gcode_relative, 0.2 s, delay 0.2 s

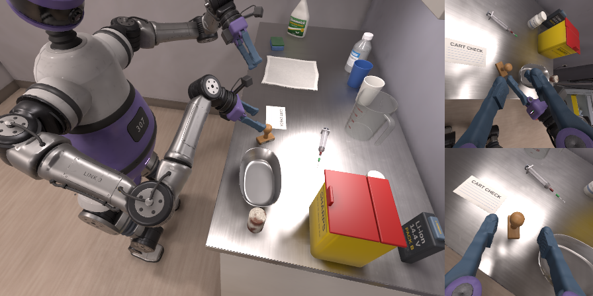R 558 53 114, 71 30 -64, 39 -92 0, 62. L 523 162 248, 62 -46 -64, 26 -65 71, 35. Camera 563 -517 639, -13 63 -77, 98 20 0

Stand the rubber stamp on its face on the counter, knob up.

T1 G91 G1 X-4.2 Y-2.0 Z8.2
